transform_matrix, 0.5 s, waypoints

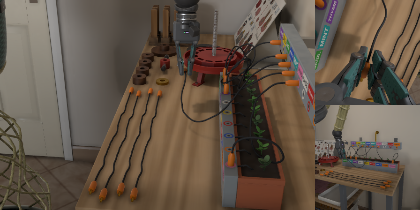R 738 -36 133, -3 -19 -98, -99 14 0, 13. Base. Camera 494 -1295 642, 11 89 -45, 99 -12 0
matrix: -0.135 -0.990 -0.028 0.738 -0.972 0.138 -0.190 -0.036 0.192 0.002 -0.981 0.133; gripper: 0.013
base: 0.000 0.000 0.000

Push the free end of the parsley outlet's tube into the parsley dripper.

matrix: 0.056 -0.998 0.032 0.746 -0.844 -0.064 -0.532 -0.139 0.533 0.003 -0.846 0.233; gripper: 0.000
